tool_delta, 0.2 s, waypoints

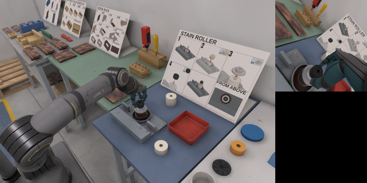R -38 534 633, 0 100 -1, 68 1 74, 26, tips 13 13 104, 12 66 105, 5 38 57. Base. Camera 630, -5 60 80, 100 9 0

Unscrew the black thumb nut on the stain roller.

R500500501500501568499t500500500i500500500m500500504 B500500500
